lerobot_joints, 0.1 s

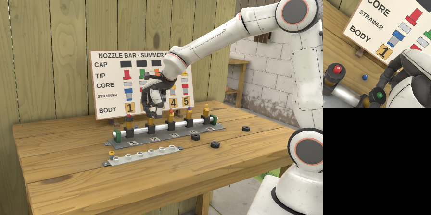R joints 8 10 109 -39 32 37, 666 -121 92, 3 -2 -100, 86 -50 3, 15, tips 24 40 155, 25 90 156, 9 64 89, -14 61 80, -31 59 72. Torso joints 426. Base. Camera 77 825 467, 48 -83 -29, -86 -51 5
{"j1.pos": 8.2, "j2.pos": 10.1, "j3.pos": 109.4, "j4.pos": -39.0, "j5.pos": 31.5, "j6.pos": 37.5, "grip.pos": 11, "thumb_x.pos": 23.8, "thumb_y.pos": 40.4, "thumb_z.pos": 154.5, "index_x.pos": 25.3, "index_y.pos": 90.3, "index_z.pos": 156.2, "middle_x.pos": 9.2, "middle_y.pos": 63.8, "middle_z.pos": 88.7, "ring_x.pos": -14.5, "ring_y.pos": 60.5, "ring_z.pos": 79.5, "little_x.pos": -31.3, "little_y.pos": 59.4, "little_z.pos": 72.3, "t1.pos": 426.1, "forward.pos": 0.0, "left.pos": 0.0, "turn_left.pos": 0.0}

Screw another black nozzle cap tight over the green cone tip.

{"j1.pos": 4.1, "j2.pos": 12.3, "j3.pos": 106.7, "j4.pos": -53.4, "j5.pos": 43.7, "j6.pos": 57.3, "grip.pos": 0, "thumb_x.pos": 25.2, "thumb_y.pos": 49.1, "thumb_z.pos": 151.8, "index_x.pos": 26.6, "index_y.pos": 81.8, "index_z.pos": 153.0, "middle_x.pos": 9.3, "middle_y.pos": 63.8, "middle_z.pos": 88.6, "ring_x.pos": -14.8, "ring_y.pos": 60.9, "ring_z.pos": 79.0, "little_x.pos": -30.6, "little_y.pos": 59.3, "little_z.pos": 72.3, "t1.pos": 426.1, "forward.pos": 0.0, "left.pos": -0.1, "turn_left.pos": 0.0}
